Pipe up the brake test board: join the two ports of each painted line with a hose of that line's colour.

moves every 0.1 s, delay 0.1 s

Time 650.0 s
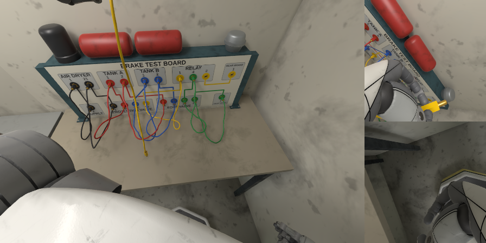C552 R579647251437524574525596490009t517533622i518569624m507547580r489544571e600589133 L469505339595509530529436429002t518462623i519438623m507451568r489453560e358527286 E522552

Lt505491497
Lt505491497
Lt505491497
Lt505491497
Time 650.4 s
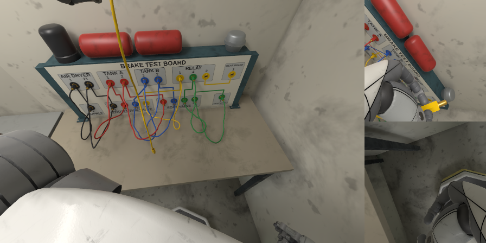C552 R579647251437524574525596490009t517533622i518569624m507547580r489544571e600589133 L469505339595509530529436429002t518462623i519438623m507451568r489453560e358527286 E522552

Lt505491497
Lt505491497
Lt505491497
Lt505491497
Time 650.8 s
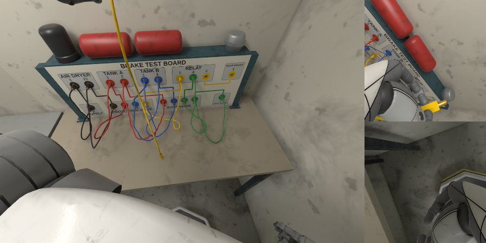C552 R579647251437524574525596490009t517533622i518569624m507547580r489544571e600589133 L469505339595509530529436429002t518462623i519438623m507451568r489453560e358527286 E522552

Lt505491497
Lt505491497
Lt505491497
Lt505491497
